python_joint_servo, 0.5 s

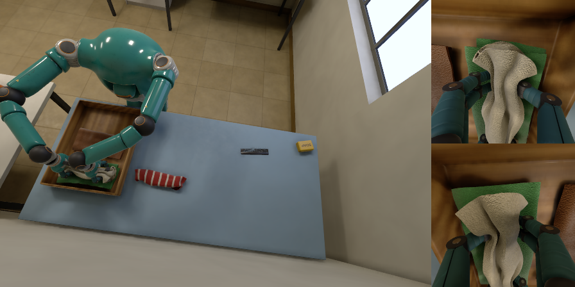R joints 103 54 -78 80 92 -83 -133, 586 -174 42, 0 0 -100, -100 -2 0, 22, tips 0 -20 144, 12 20 146, -12 19 145. L joints 112 25 -84 58 -84 82 56, 587 -21 43, 0 0 -100, 100 0 0, 29, tips 0 21 144, 12 -26 146, -12 -24 146. Torso joints 412. Base. Camera 764 495 1117, -38 4 -92, -13 99 10
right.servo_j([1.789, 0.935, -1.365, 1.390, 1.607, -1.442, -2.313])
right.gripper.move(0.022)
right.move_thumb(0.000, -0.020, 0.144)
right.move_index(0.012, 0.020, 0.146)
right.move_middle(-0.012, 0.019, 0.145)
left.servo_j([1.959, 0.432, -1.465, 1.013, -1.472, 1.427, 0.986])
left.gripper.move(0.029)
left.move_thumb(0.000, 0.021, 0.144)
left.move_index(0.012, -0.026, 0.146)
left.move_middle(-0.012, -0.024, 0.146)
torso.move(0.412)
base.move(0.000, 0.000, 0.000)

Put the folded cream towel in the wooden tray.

right.servo_j([1.791, 0.938, -1.363, 1.393, 1.608, -1.446, -2.313])
right.gripper.move(0.005)
right.move_thumb(0.000, -0.009, 0.142)
right.move_index(0.012, 0.011, 0.144)
right.move_middle(-0.012, 0.011, 0.144)
left.servo_j([1.960, 0.434, -1.464, 1.017, -1.472, 1.429, 0.990])
left.gripper.move(0.010)
left.move_thumb(0.000, 0.011, 0.142)
left.move_index(0.012, -0.015, 0.144)
left.move_middle(-0.012, -0.014, 0.144)
